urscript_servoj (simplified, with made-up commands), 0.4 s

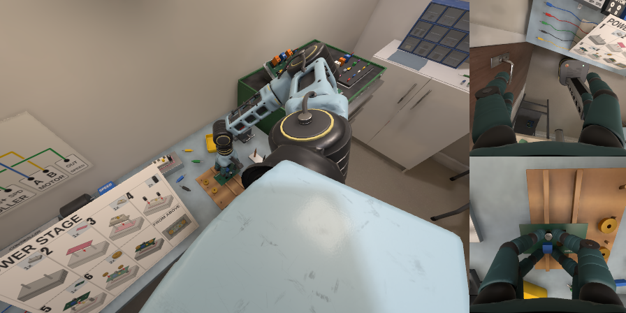R joints 67 81 -113 110 71 -52 -36, 301 -376 834, -8 3 -100, 31 95 0, 6, tips 19 -10 131, 19 13 131, -19 13 131, -19 -14 131. L joints 158 70 -137 97 -69 107 -69, 411 410 1269, 0 0 -100, 0 -100 0, 112, tips 19 66 131, 19 -66 131, -19 -66 131, -19 66 131. Torso joints 809. Base. Head -60 56. Camera 88 -61 1498, 28 -49 -83, -86 -50 0
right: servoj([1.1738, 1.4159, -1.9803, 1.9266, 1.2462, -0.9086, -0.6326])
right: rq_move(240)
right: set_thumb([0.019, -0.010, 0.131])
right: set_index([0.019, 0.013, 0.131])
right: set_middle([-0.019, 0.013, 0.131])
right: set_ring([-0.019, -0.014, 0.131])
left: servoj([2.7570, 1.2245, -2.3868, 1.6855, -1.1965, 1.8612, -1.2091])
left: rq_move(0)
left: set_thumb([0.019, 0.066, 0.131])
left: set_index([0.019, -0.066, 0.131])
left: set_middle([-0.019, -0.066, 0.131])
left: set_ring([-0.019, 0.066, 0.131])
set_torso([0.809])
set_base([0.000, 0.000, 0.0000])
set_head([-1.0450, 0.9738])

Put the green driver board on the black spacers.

right: servoj([1.2085, 1.4715, -1.9475, 1.9915, 1.2659, -0.9777, -0.6166])
right: rq_move(255)
right: set_thumb([0.019, -0.001, 0.127])
right: set_index([0.019, -0.003, 0.123])
right: set_middle([-0.019, -0.004, 0.124])
right: set_ring([-0.019, 0.003, 0.124])
left: servoj([2.7596, 1.2274, -2.3866, 1.6877, -1.1975, 1.8632, -1.2086])
set_base([0.000, 0.000, -0.0001])
